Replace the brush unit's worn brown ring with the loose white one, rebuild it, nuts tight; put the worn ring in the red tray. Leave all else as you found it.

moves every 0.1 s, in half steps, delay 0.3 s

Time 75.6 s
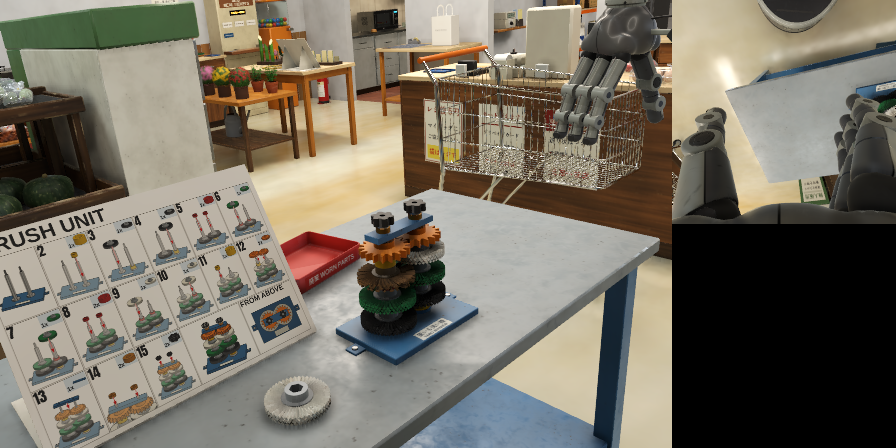C521 R611552497500600500410500457152t500408676i530590678m500590678r470590678e643453408

hold
B505500504
B517500513
B528501522
B529501524
B519500514
B511500504
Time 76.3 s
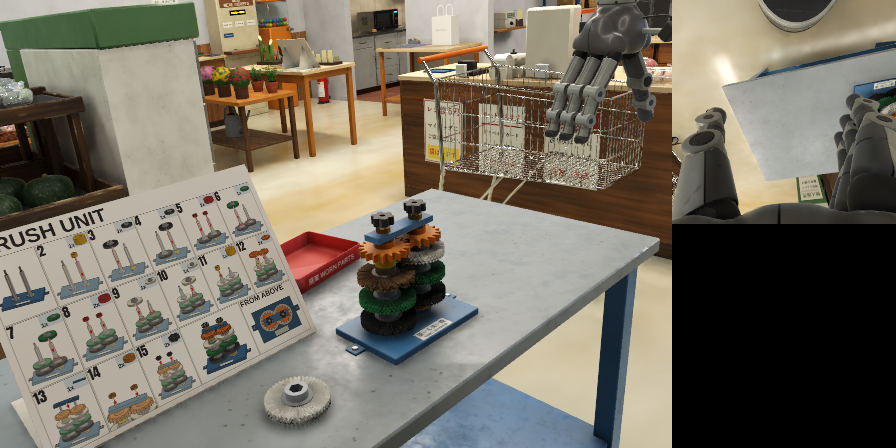C521 R606552500500600500411500454152t500408676i530590678m500590678r470590678e641453411

B518500500
B533500499
B543500499
B543500500
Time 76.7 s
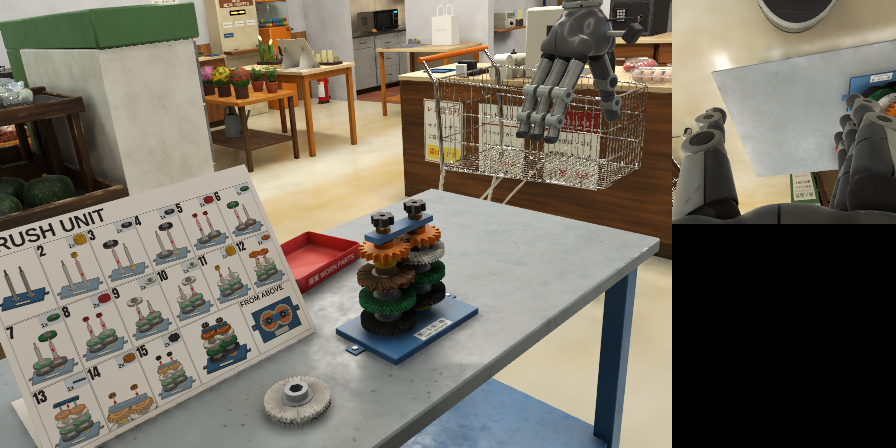C521 R598552505500600500413500451152t500408676i530590678m500590678r470590678e635453418

B536500500
B521500500
hold
hold
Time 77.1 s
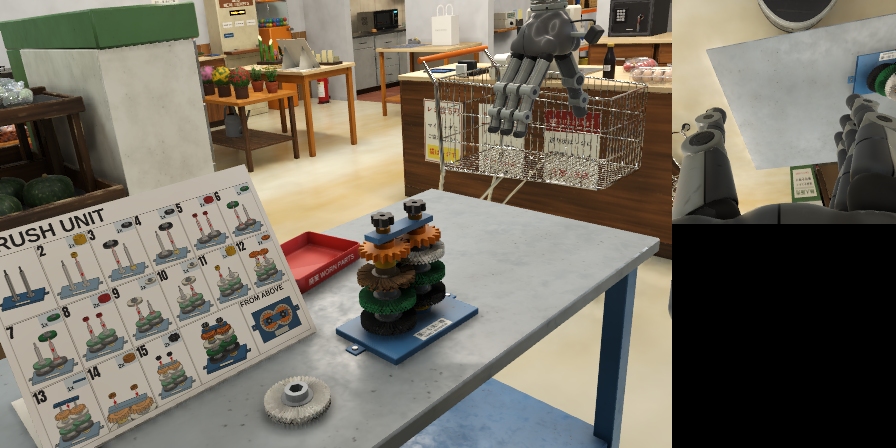C521 R588552521500600500413500451152t500408676i530590678m500590678r470590678e627453432

hold
hold
hold
hold
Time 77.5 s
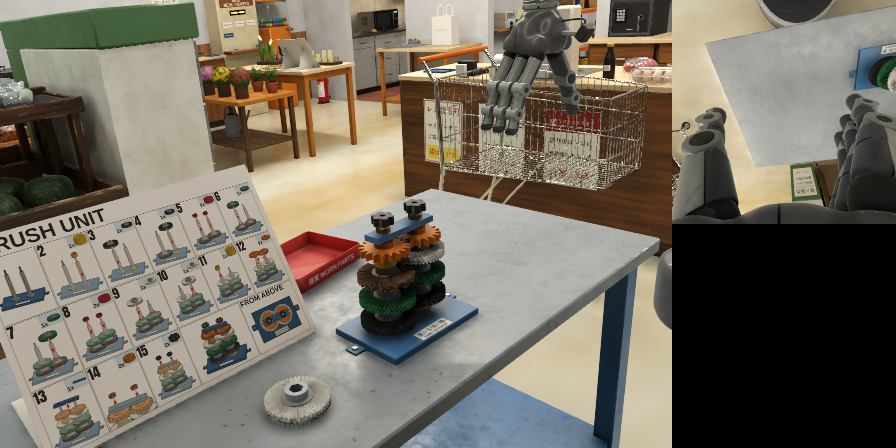C521 R587552523500600500413500451152t500408676i530590678m500590678r470590678e624453437

hold
hold
hold
hold
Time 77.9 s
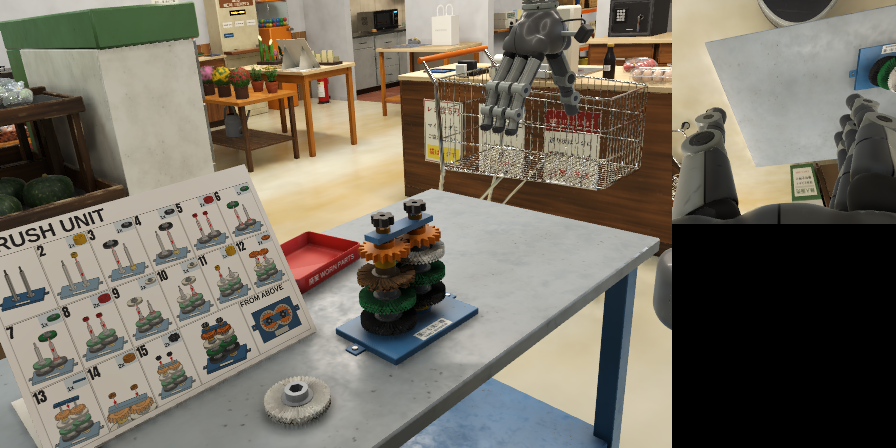C521 R587552524500600500413500451152t500408676i530590678m500590678r470590678e624453437

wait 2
Ri500505498r500505498
Ri500516492r500516492
Ri500522488r500522488
Ri500523486r500523486
Ri500516489r500516489
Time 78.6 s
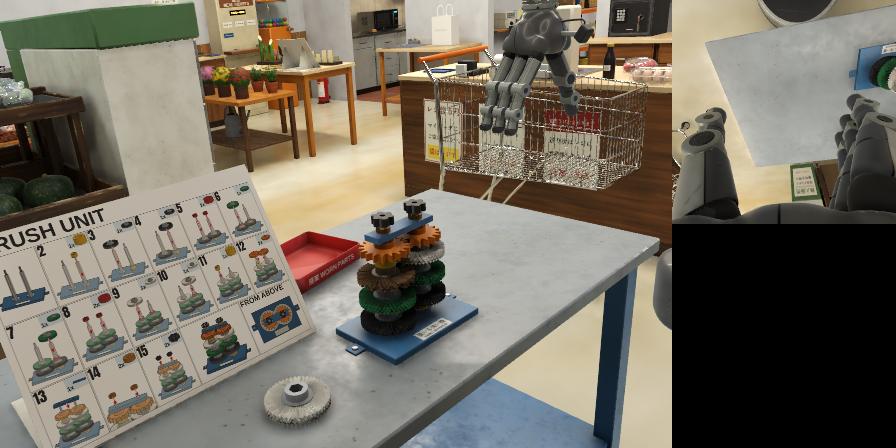C521 R587552524500600500413500451152t500408676i530593677m500590678r470593677e624453437

Ri500513490r500513490
Ri500509493r500509493
hold
R497500497500504500500t500504500m500497500
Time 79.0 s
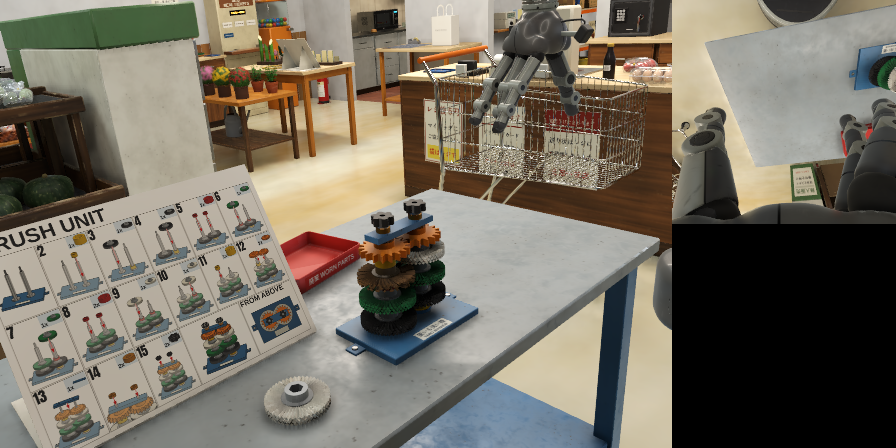C521 R587552524500600500413500451152t500407676i530617663m500590678r470617663e624453437

R480500484500530500500t500512500m500489500
R457500467500562500500m500488500
R446500459500578500500t500510499m500489499
R446500459500580500500t500508499m500490499
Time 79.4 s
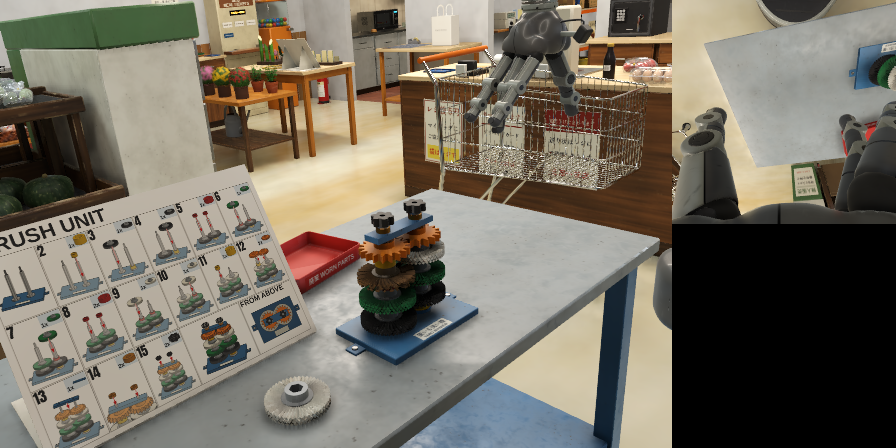C521 R586552523500600500411500455152t500410676i530625657m500588678r470625657e624453437

R448500460500578500500t500507500m500489500
R447500457500578500500t500507500m500488500
R447502457499578502500t500507500m500488500
R446502459499580502500t500507500m500488500
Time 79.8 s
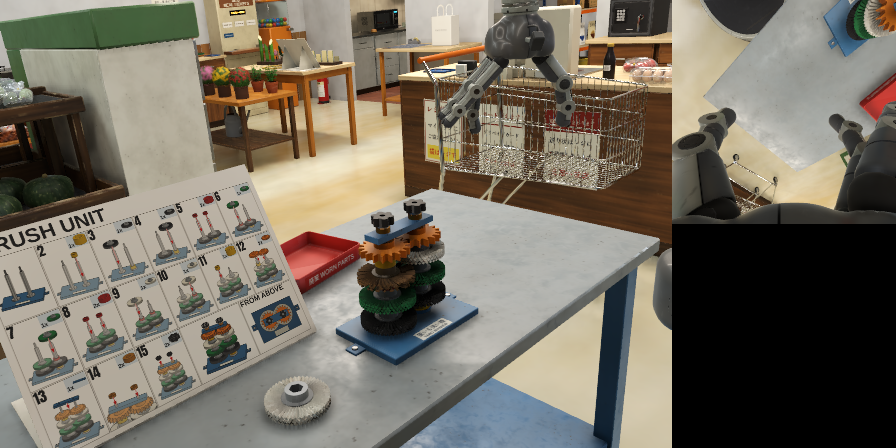C521 R575552514500600500401500512127t500422676i530625657m500573678r470625657e623453434

R446500459500580500500t500508500m500488500
R446500459500578500500t500508500m500488500
R446500459502578501500t500509500m500488500
R448500460500578503500t500509500m500488500
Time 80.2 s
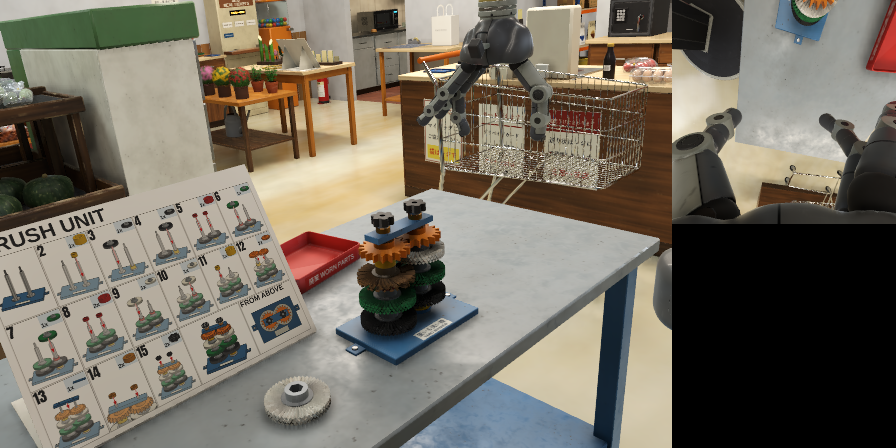C521 R563552505500600500425500567105t500430676i530625657m500558678r470625657e621452431

R446500459499578502500t500510500m500488500
R446502459500578500500t500510500m500488500
R446502459500580500500t500510500m500489500
R446500459499580502500t500509500m500495500
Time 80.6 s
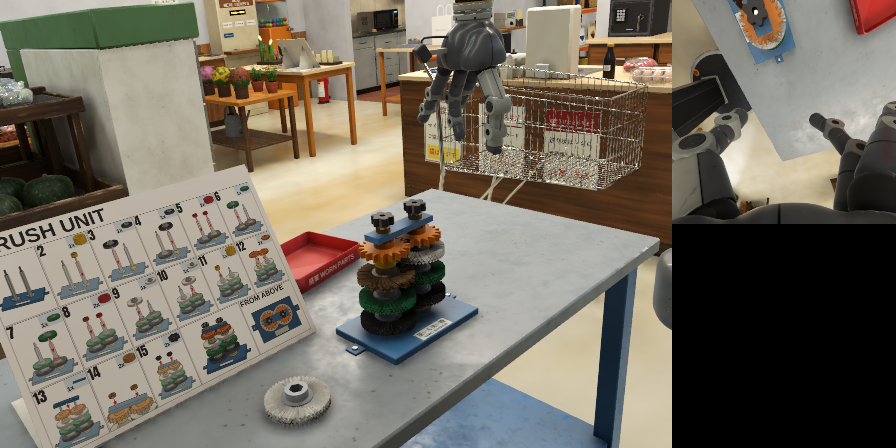C521 R551552496500600500477500597082t500439676i530625657m500544678r470625657e618453429

R448500460500580503500t500511500m500496500
R448502460502578501500t500512500
R447500457500578500500t500512500
R446500459499580502500
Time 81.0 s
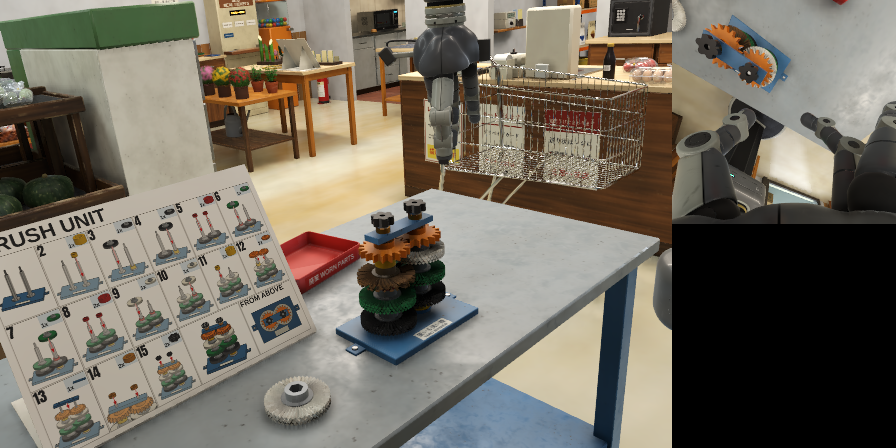C521 R539553487500600500537500593061t500450676i530625657m500533678r470625657e614453429

R448500460499578502500t500509498i500498502m500485496r500498502
R452502461500574500500t500505499i500500499m500499500r500500499
R455500466502564501500t500510498i500498501m500488497r500498501
R472502480502538501500t500501501i500501498m500507502r500501498
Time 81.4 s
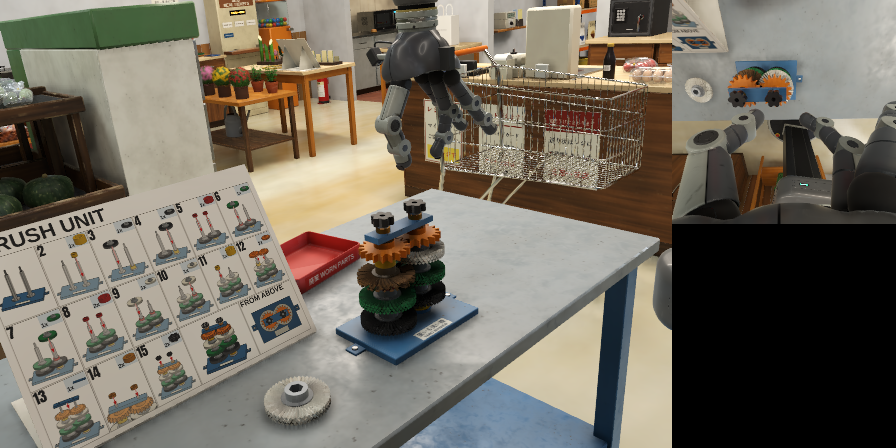C521 R528553477500600500584500555047t500462676i530625657m500532678r470625657e609454429

R492500494499512502500i500505496r500505496
Rt500498501i500505496r500505496
Ri500505496r500505496
Ri500503497m500502500r500503497
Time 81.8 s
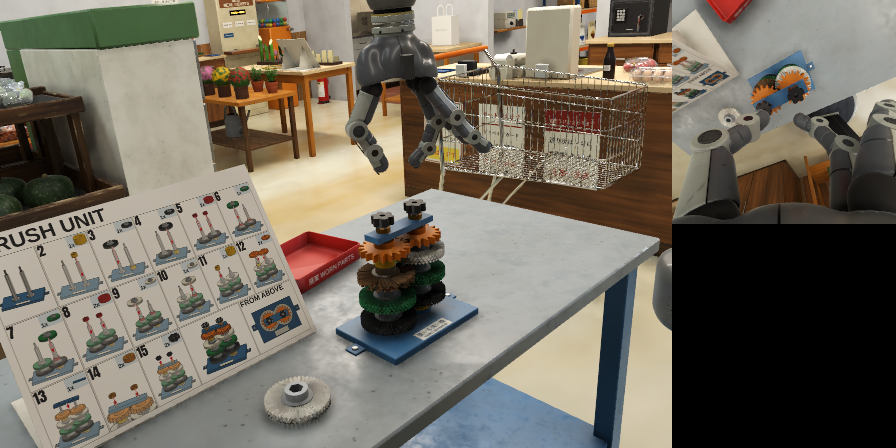C521 R520553471500600500598499519034t500468675i530619662m500525677r470619662e604456428

hold
Ri500502498r500502498
hold
hold
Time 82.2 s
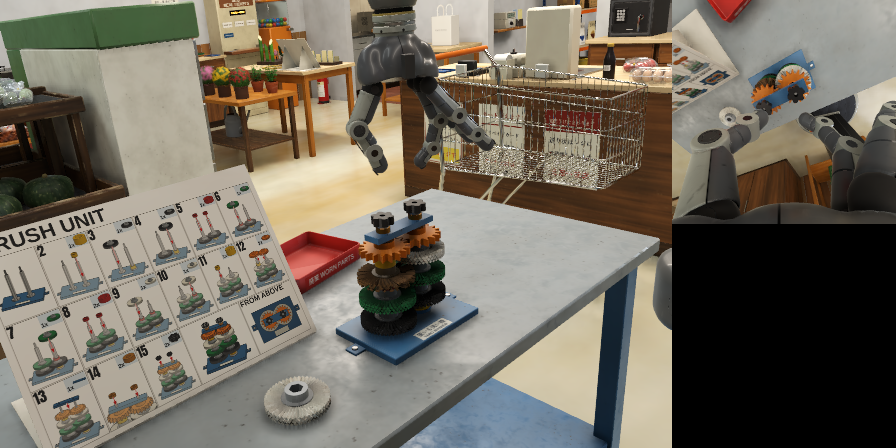C521 R520553471500600500598500520041t500467676i530623659m500531678r470623659e604456428

R511524512
R524550522
R525568520
R519572515
R509558508
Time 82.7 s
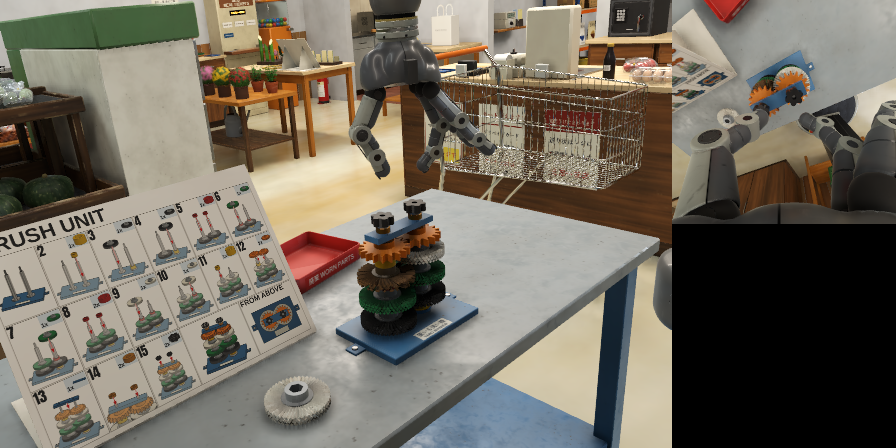C521 R521555472500600500598500520042t500467676i530623659m500532678r470623659e604456429

R503536503
R501516498
hold
hold
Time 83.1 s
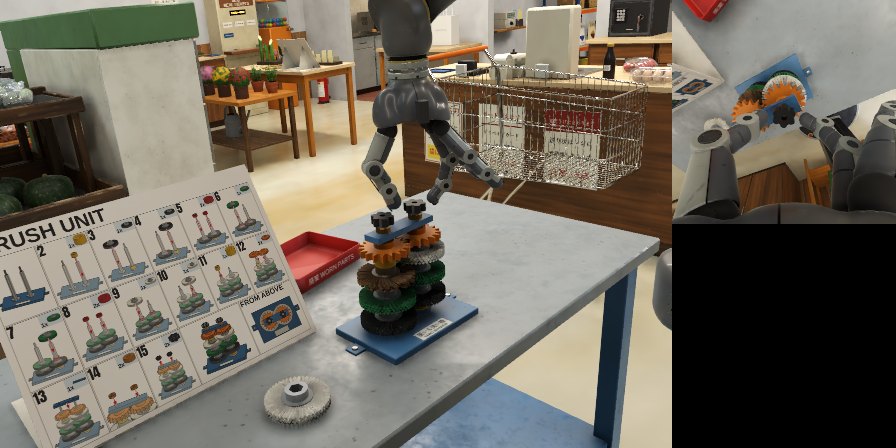C521 R525570476500600499598500520042t500467676i530623659m500532678r470623659e602457431

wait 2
Rt500505500i500502498m500496500r500502498
Rt500511500m500488500
Rt500508498i500501499m500489497r500501499
Rt500503500i500502498m500498500r500502498
Rt500506498m500491497
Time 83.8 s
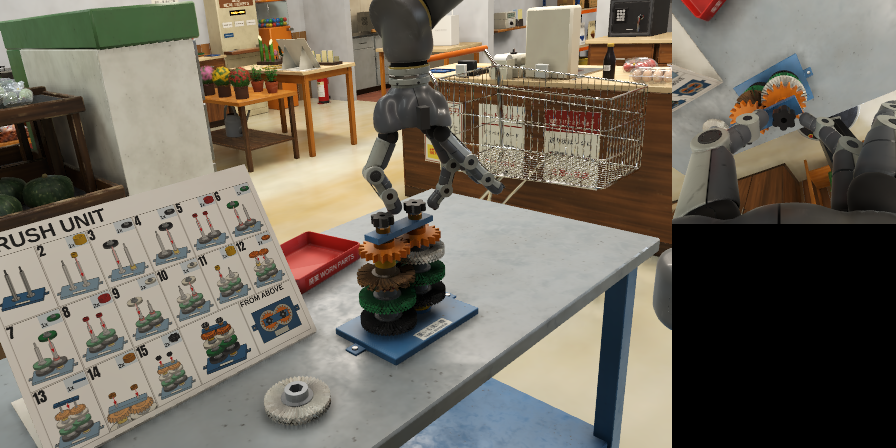C521 R525571475500600500598500520041t500467676i530623659m500531678r470623659e601457432

Rt500517494i500499500m500474490r500499500
Rt500528488i500496503m500459480r500496503
Rt500530487i500493505m500457478r500493505
Ri500494504r500494504
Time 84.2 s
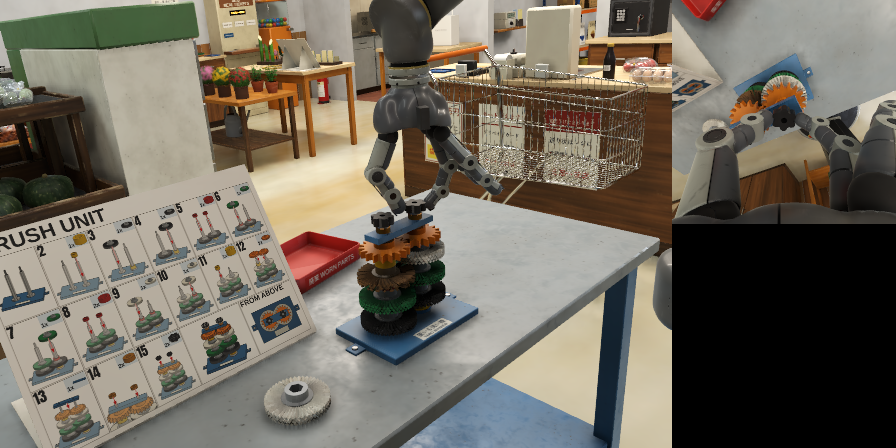C521 R525572475500600500598500520028t500473676i530621660m500524678r470621660e601457432

Ri500496503m500458478r500496503
hold
Ri500501499r500501499
R500498500500494500500
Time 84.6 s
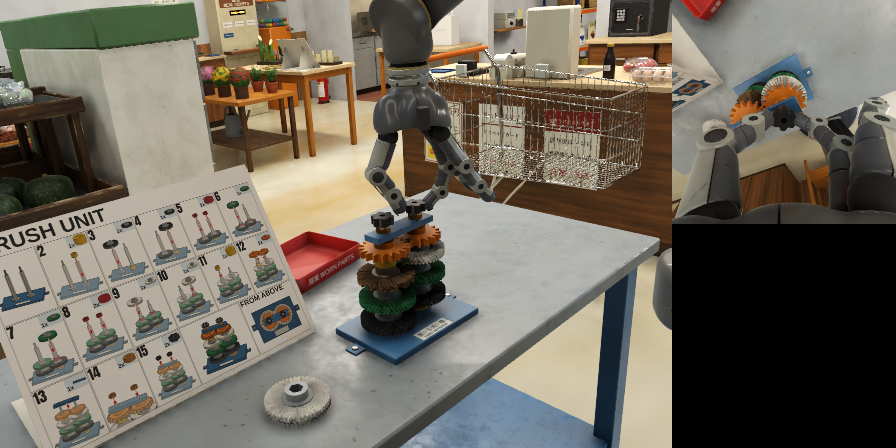C521 R525572475500600500598500520025t500475675i530608670m500523677r470608670e601457432

R500498500500458500500
R502498501502420501500
R502498501500404500500
R502498501500402500500
R502498501500402500500
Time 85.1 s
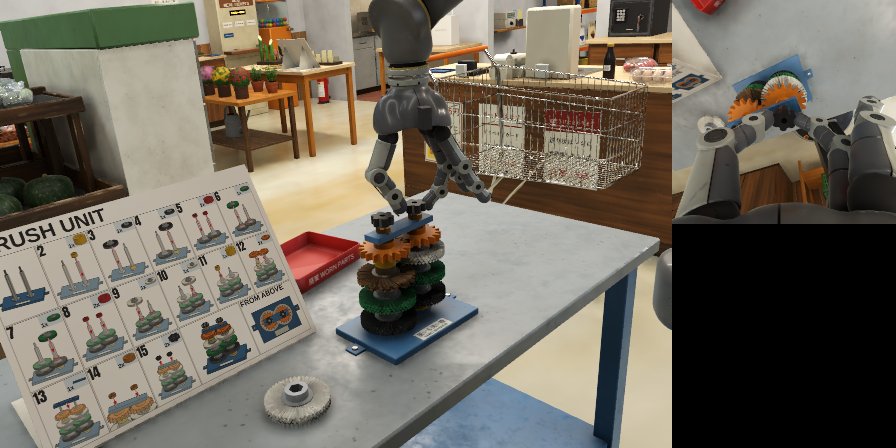C521 R525572475500600500594500533025t500475675i530604673m500523677r470604673e601458432

R502498501500402500500
R502498501500402500500
R502498501500400500500
R502498501500402500500
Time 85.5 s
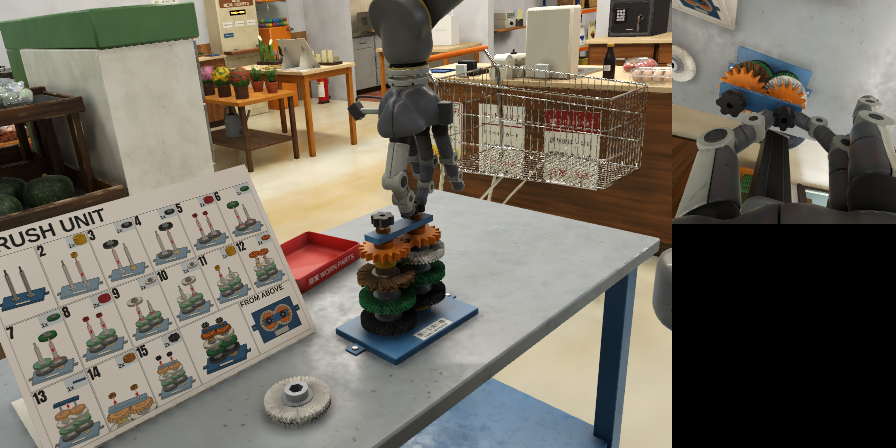C521 R525572475500600500547500588025t500475675i530603673m500523677r470603673e603457434

R500498503498402499500
R500498503498402499500
R500498503500402500500
R502498501500402500500
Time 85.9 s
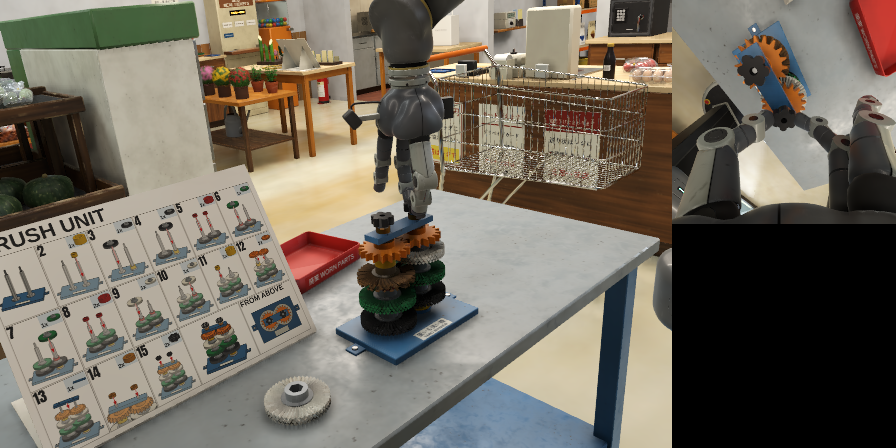C521 R525572475500600501473499596025t500475675i530603673m500523677r470603673e604458436

R500498503500402500500
R500498503500402500500
R500498503500402500500
R500498503500402500500
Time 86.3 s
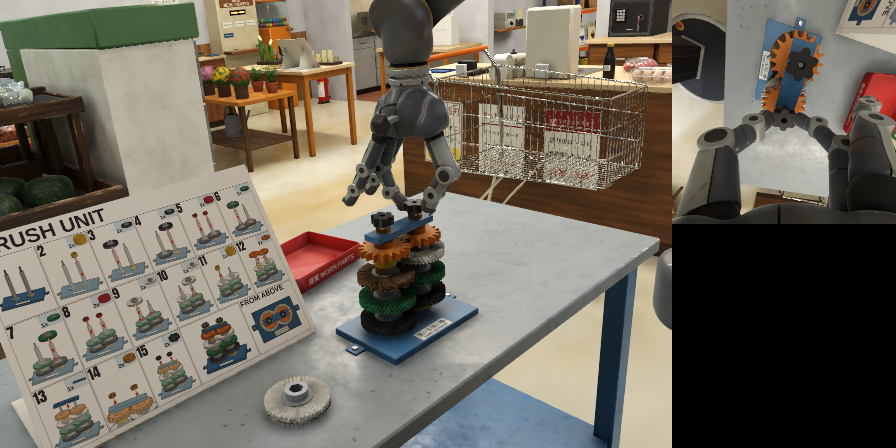C521 R525572475500600501414500551025t500475675i530603673m500523677r470603673e605458439

R500498503498400499500
R500498503500400500500
R499498502500398500500
R499498502501398498500e509506523
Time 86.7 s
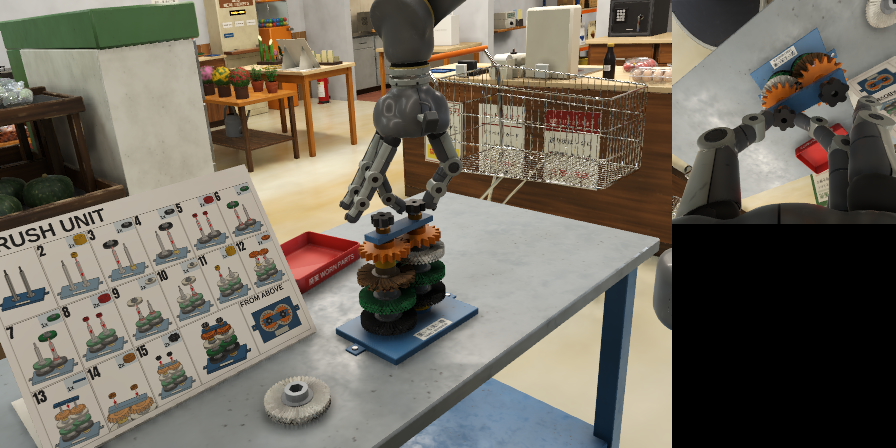C521 R525572475500600500401500488025t500475675i530603673m500523677r470603673e607458441

R499498502501398498500
R499498502500396500500
R499498502500396500500
R499498502500398500500
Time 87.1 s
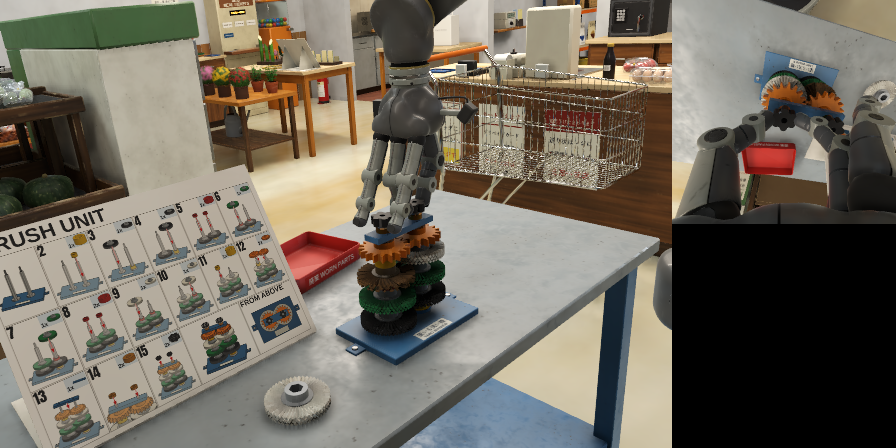C521 R525572475500600500438500422025t500475675i530603673m500523677r470603673e609459445

R499498502500398500500
R500498500500400500500
R500498500500432500500
R500498500500474500500
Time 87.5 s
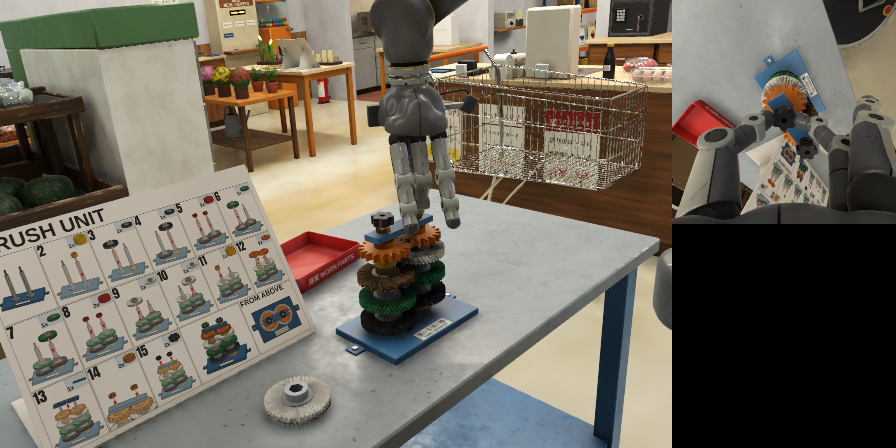C521 R525571475500600500522500402025t500475675i530603673m500523677r470603673e611460450

hold
R500498500502500501500
hold
hold
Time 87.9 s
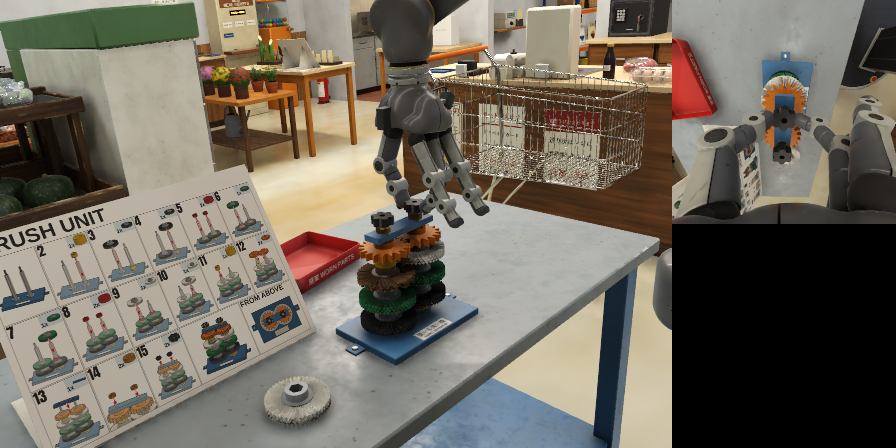C521 R525571475500600500566500425025t500475675i530603673m500523677r470603673e612462453

Rt500524490i500505497m500463482r500505497
Rt500510496i500502499m500483494r500502499
Rt500499500i500499500m500500501r500499500
Rt500498500i500498501m500501500r500498501
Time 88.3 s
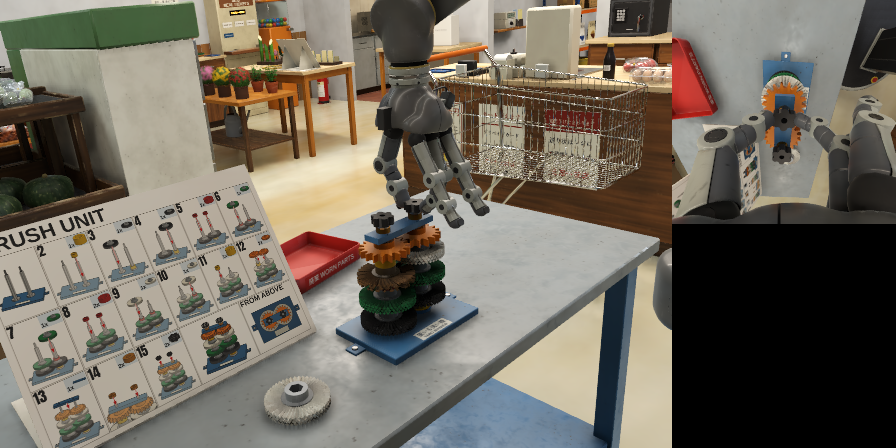C521 R525571475500600500566500425025t500475675i530603673m500523677r470603673e612461453

Rt500497500m500502500
Rt500497500m500503499
Rt500495500i500509494m500504500r500509494
Ri500514490m500504500r500514490
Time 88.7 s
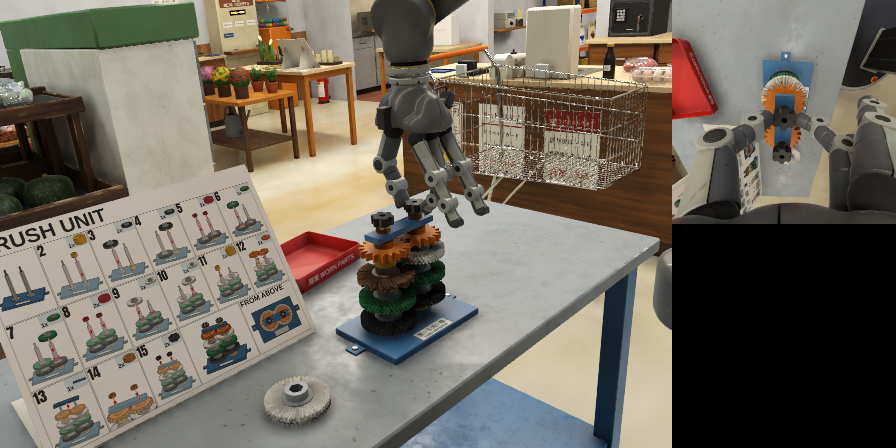C521 R525571475500600500566500425029t500473675i530602674m500525678r470602674e612461452

Ri500517488r500517488
Ri500513490r500513490
R500500500500502500500i500509493r500509493
R500500500500536500500i500505496r500505496
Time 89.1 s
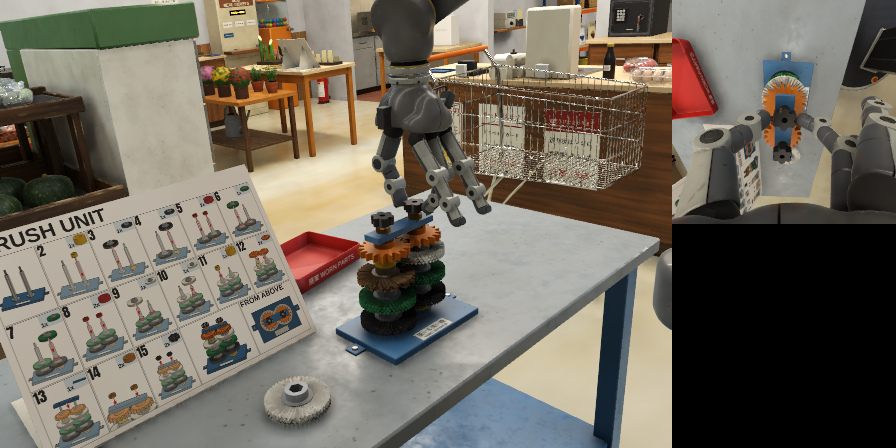C521 R525571476500600500566500425037t500469676i530609669m500529678r470609669e612461452

R500500500500578500500
R502498501500600500500i500501499r500501499
R500498500500604500500i500501499r500501499
R500500500500604500500
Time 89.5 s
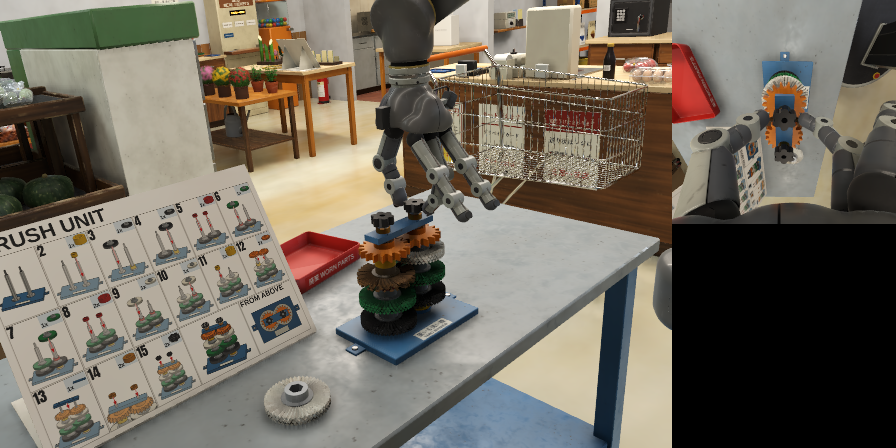C521 R525571476500600500557500418039t500468676i530623658m500530678r470623658e612461452

R500500500500602500500
R500500500500602500500
R502500501500600500500
R502500501500600500500
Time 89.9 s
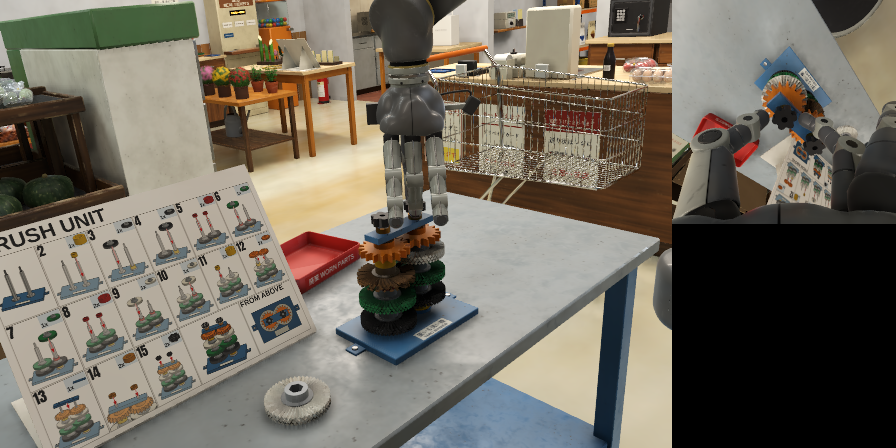C521 R525571476500600500483500401040t500468676i530624657m500530678r470624657e609460447

R500500500500598500500
R501498498500598500500
R501498498502598501500
R500500500502598501500
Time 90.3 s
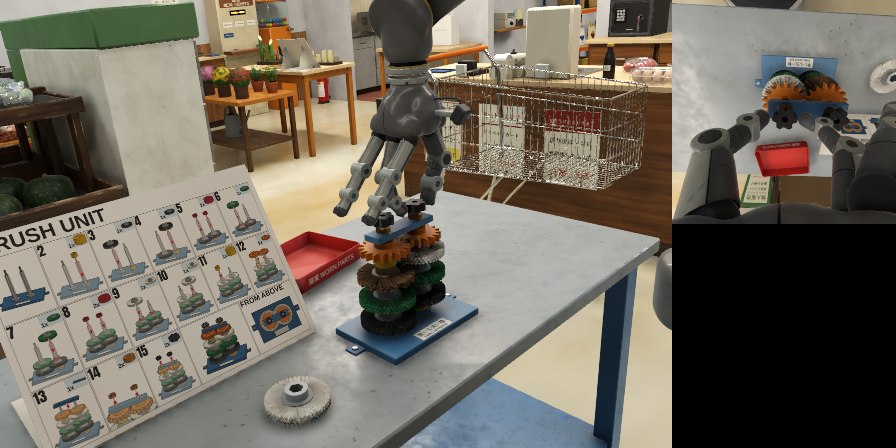C521 R525571476500600500418500442040t500468676i530625657m500530678r470625657e607459443

R500500500500598500500
R500500500499600502500
R500500500499598502500
R501500498500598500500
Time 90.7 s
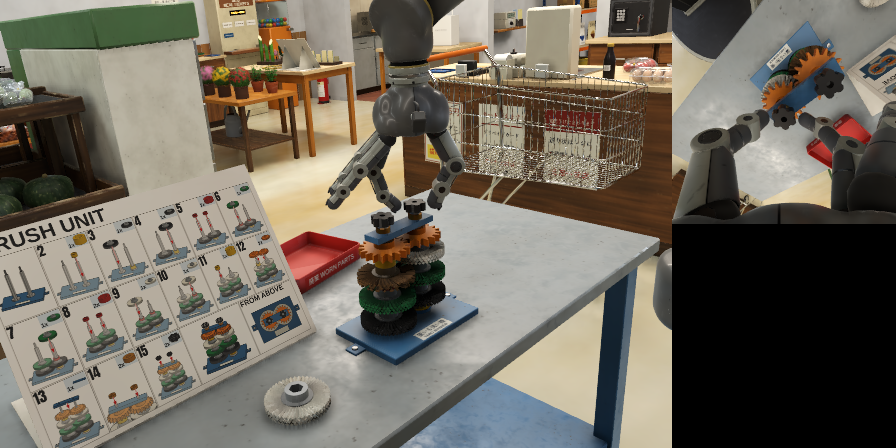C521 R525571476500600501401500514040t500468676i530625657m500530678r470625657e606458440

R500500500500598500500
R500500500500598500500
R502498501500598500500
R500498500500598500500
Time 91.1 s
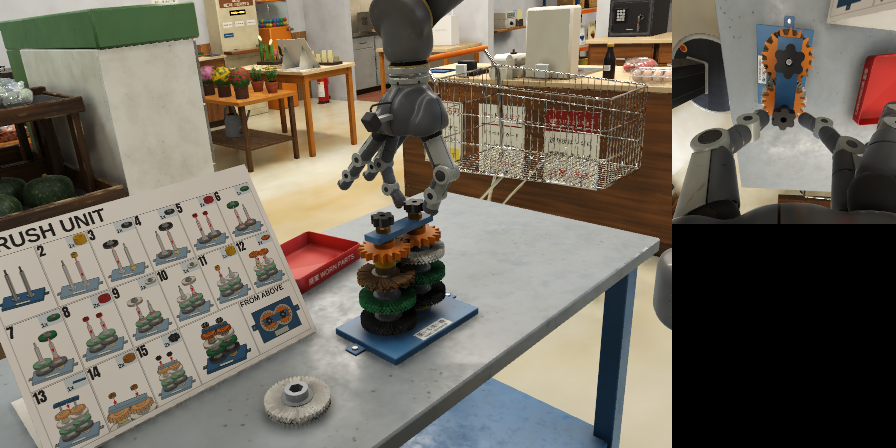C521 R525571476500600500439500579040t500468676i530625657m500530678r470625657e605458437

R500500500500598500500
R500500500500600500500
R500500500500598500500
R500500500500598500500
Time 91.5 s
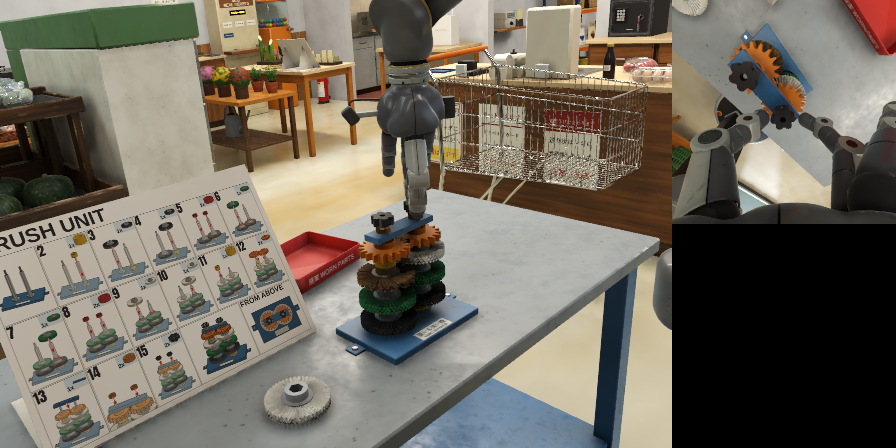C521 R525571476500600500510500600040t500468676i530625657m500530678r470625657e603458435

R500500500501598498500
R500500500501598498500
R500500500502576501500
R500500500502536501500
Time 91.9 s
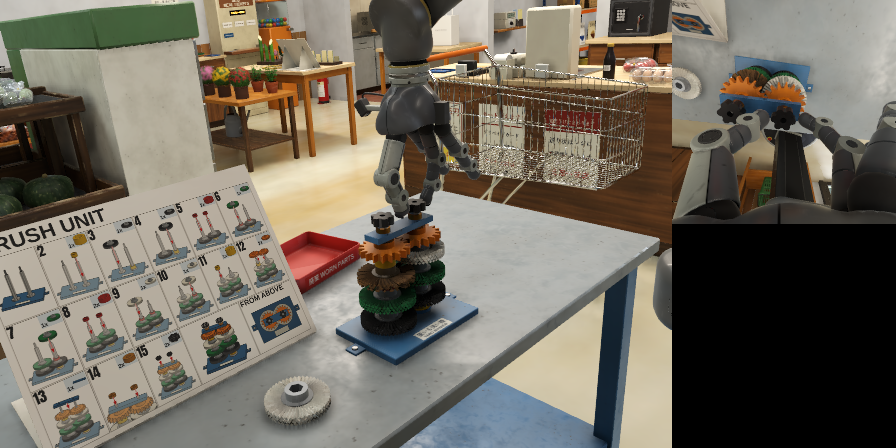C521 R525571476500600500576500565040t500468676i530625657m500530678r470625657e602457433

hold
R500500500
hold
Rt500508500m500492500
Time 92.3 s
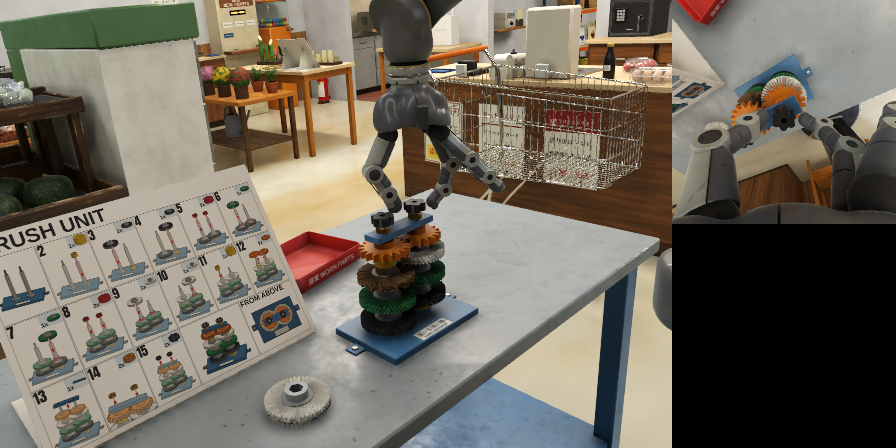C521 R525571476500600500599500516040t500468676i530625657m500530678r470625657e601457431

Rt500501500m500498500
Rt500506499i500497503m500491498r500497503
Rt500504500i500500499m500495500r500500499
Ri500500499m500500501r500500499
R500500500t500500501m500499500
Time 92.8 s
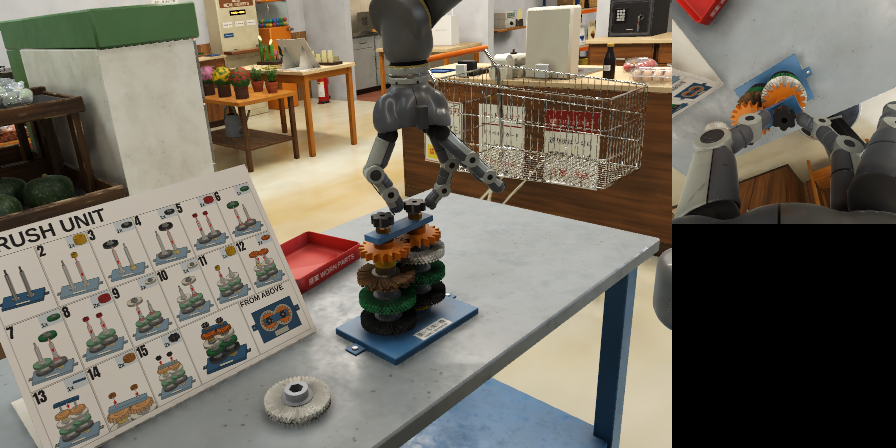C521 R525571476500600500599500517032t500471676i530625657m500526678r470625657e601457431

Rt500505498i500498502m500490496r500498502
Rt500510496i500496503m500481493r500496503
Rt500513495i500493506m500478492r500493506
Ri500492506m500480493r500492506
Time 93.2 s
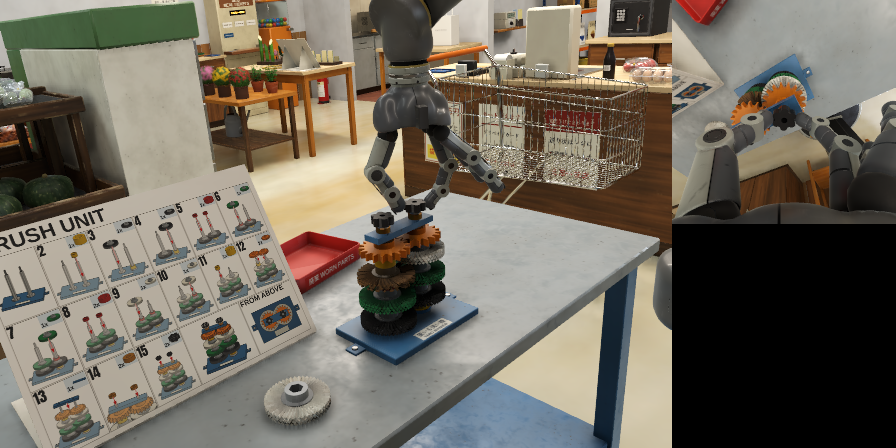C521 R525571476500600500599500517030t500473676i530624657m500526678r470624657e601457431

Rt500513496i500492506m500479493r500492506
Ri500492505r500492505
R500498500500478500500i500492505r500492505
R500500500500436500500i500492505m500479492r500492505
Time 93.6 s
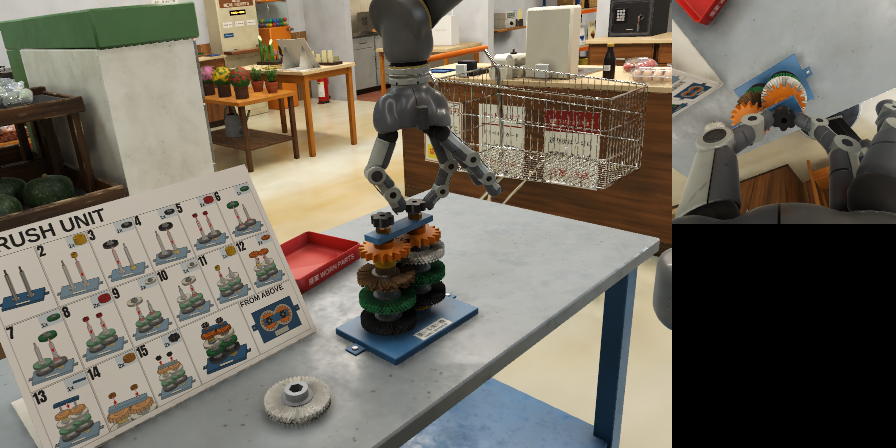C521 R525571476500600500599500517026t500474675i530618662m500523677r470618662e601457431

R500500500500408500500
R500498500500402500500i500494504r500494504
R500500500500402500500i500494504r500494504
R500500500500400500500i500493504r500493504
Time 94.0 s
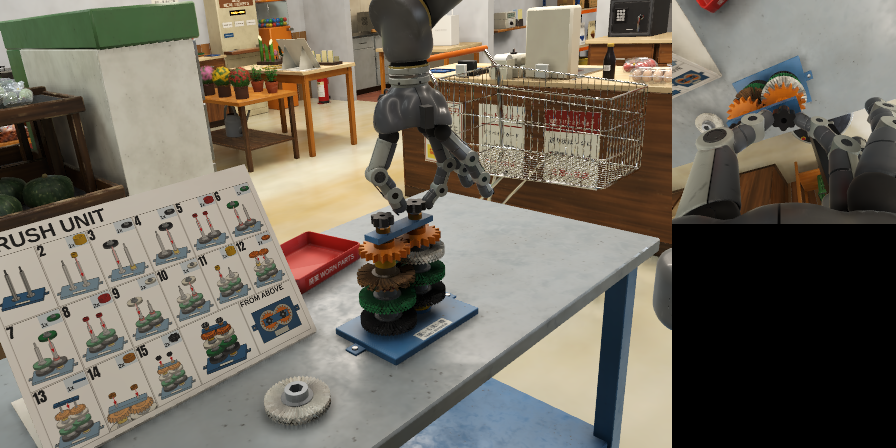C521 R525571476500600500592500538026t500474675i530608668m500523677r470608668e601457431

R502498501498400499500i500493504r500493504e509502518
R502498501498402499500i500493503r500493503
R502500501500400500500
R500500500500400500500
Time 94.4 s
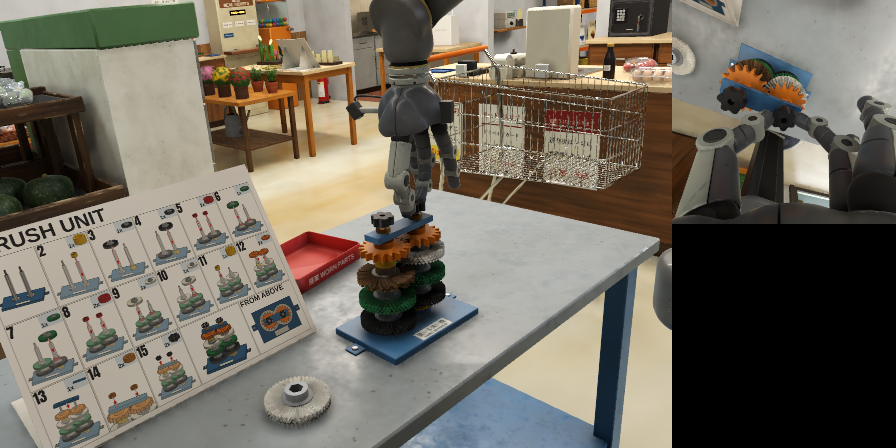C521 R525571476500600501540499592026t500474675i530601673m500523677r470601673e603457433

R502498501500402500500
R502498501500402500500
R502500501500402500500
R502500501500400500500
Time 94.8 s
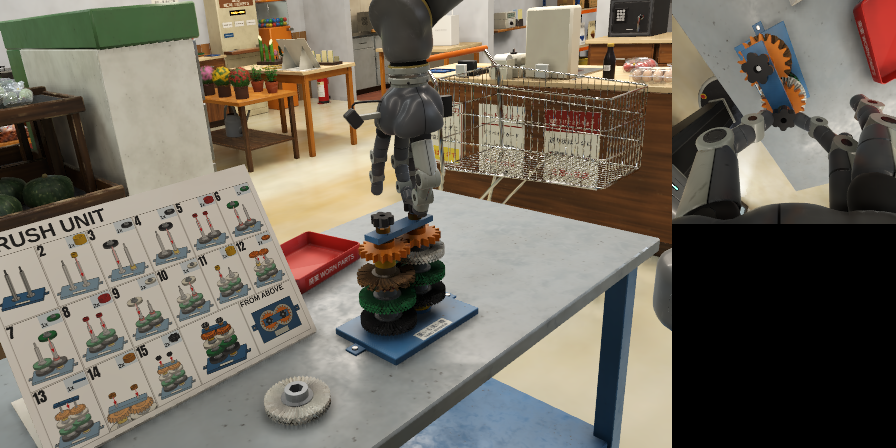C521 R525571475500600500475500597026t500474675i530594676m500523677r470594676e604458437

R502498501500400500500
R502498501500402500500
R500500503500402500500
R500500503501400498500
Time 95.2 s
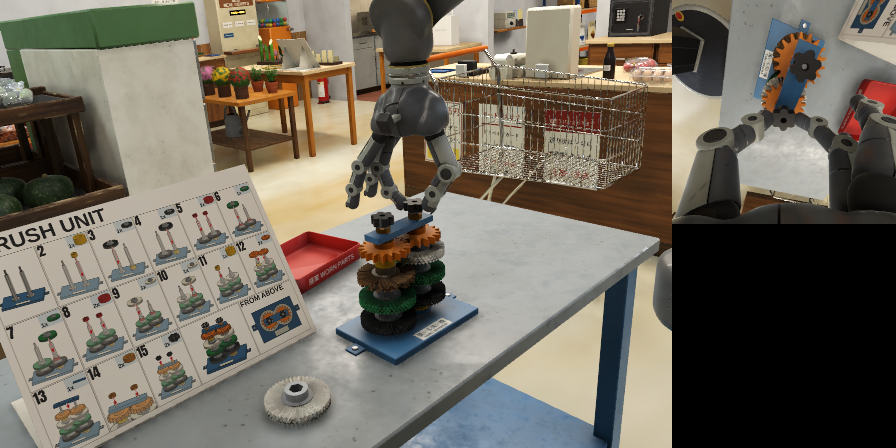C521 R525571475500600500410500544026t500474675i530594676m500523677r470594676e606458439

R500498503501402498500
R500498503500402500500
R500500503500400500500
R500500503500398500500
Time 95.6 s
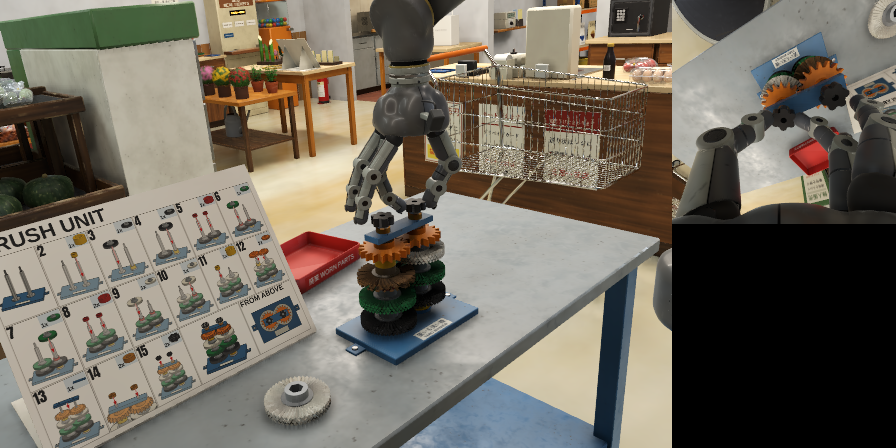C521 R525571475500600500402500479026t500474675i530594676m500523677r470594676e607458442

R500498503500398500500
R500498503500398500500e511506524
R499500502501398498500
R499498502500396500500
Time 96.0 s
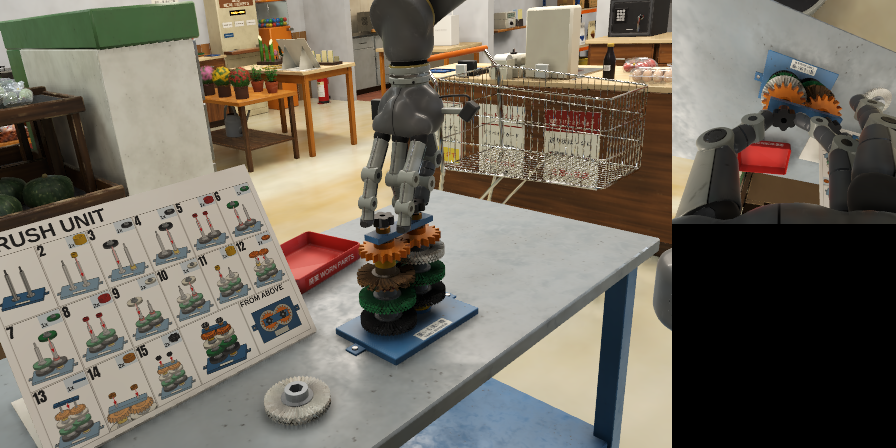C521 R525571475500600500452500412026t500474675i530594676m500523677r470594676e609459445

R499498502500396500500
R499500502500410500500
R499498502500450500500
R499498502500486500500
